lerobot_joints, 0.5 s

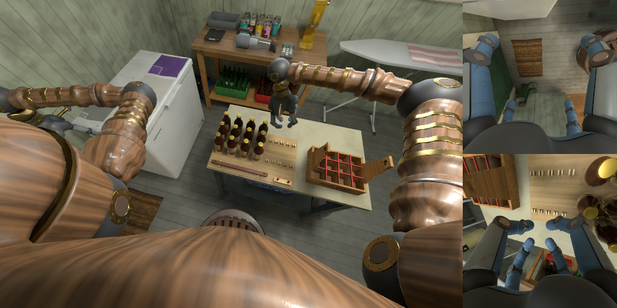R joints 30 86 -101 99 79 -101 29, 659 -162 246, -4 -37 -93, 75 60 -27, 42, tips 0 -30 179, 31 0 179, 0 31 179, -31 0 179. L joints 19 69 84 97 -70 -98 13, 334 811 237, -1 0 -100, 61 -80 0, 195, tips 0 110 179, 110 0 179, 0 -110 179, -110 0 179. Torso joints 454. Base. Camera 101 14 879, 45 9 -89, 19 -98 0
{"right_j1.pos": 29.7, "right_j2.pos": 85.8, "right_j3.pos": -101.2, "right_j4.pos": 98.7, "right_j5.pos": 78.8, "right_j6.pos": -100.7, "right_j7.pos": 29.1, "right_grip.pos": 21, "right_thumb_x.pos": 0.0, "right_thumb_y.pos": -30.4, "right_thumb_z.pos": 179.0, "right_index_x.pos": 30.8, "right_index_y.pos": 0.1, "right_index_z.pos": 178.8, "right_middle_x.pos": 0.0, "right_middle_y.pos": 30.8, "right_middle_z.pos": 178.9, "right_ring_x.pos": -30.8, "right_ring_y.pos": -0.1, "right_ring_z.pos": 178.9, "left_j1.pos": 19.4, "left_j2.pos": 69.4, "left_j3.pos": 84.1, "left_j4.pos": 97.3, "left_j5.pos": -70.2, "left_j6.pos": -98.0, "left_j7.pos": 13.0, "left_grip.pos": 100, "left_thumb_x.pos": 0.0, "left_thumb_y.pos": 109.8, "left_thumb_z.pos": 178.8, "left_index_x.pos": 109.8, "left_index_y.pos": 0.0, "left_index_z.pos": 178.8, "left_middle_x.pos": 0.0, "left_middle_y.pos": -109.7, "left_middle_z.pos": 178.8, "left_ring_x.pos": -109.8, "left_ring_y.pos": 0.0, "left_ring_z.pos": 178.8, "t1.pos": 454.1, "forward.pos": 0.0, "left.pos": 0.0, "turn_left.pos": 0.0}

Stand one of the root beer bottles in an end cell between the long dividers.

{"right_j1.pos": 10.2, "right_j2.pos": 84.8, "right_j3.pos": -105.3, "right_j4.pos": 78.0, "right_j5.pos": 79.8, "right_j6.pos": -101.5, "right_j7.pos": 28.3, "right_grip.pos": 21, "right_thumb_x.pos": 0.0, "right_thumb_y.pos": -30.5, "right_thumb_z.pos": 179.0, "right_index_x.pos": 31.0, "right_index_y.pos": 0.1, "right_index_z.pos": 178.8, "right_middle_x.pos": 0.0, "right_middle_y.pos": 30.9, "right_middle_z.pos": 178.9, "right_ring_x.pos": -30.9, "right_ring_y.pos": -0.1, "right_ring_z.pos": 178.8, "left_j1.pos": 19.3, "left_j2.pos": 69.4, "left_j3.pos": 84.2, "left_j4.pos": 97.5, "left_j5.pos": -70.2, "left_j6.pos": -98.1, "left_j7.pos": 12.9, "left_grip.pos": 100, "left_thumb_x.pos": 0.0, "left_thumb_y.pos": 109.8, "left_thumb_z.pos": 178.8, "left_index_x.pos": 109.8, "left_index_y.pos": 0.0, "left_index_z.pos": 178.8, "left_middle_x.pos": 0.0, "left_middle_y.pos": -109.8, "left_middle_z.pos": 178.8, "left_ring_x.pos": -109.8, "left_ring_y.pos": 0.0, "left_ring_z.pos": 178.8, "t1.pos": 454.5, "forward.pos": 0.0, "left.pos": 0.0, "turn_left.pos": 0.0}
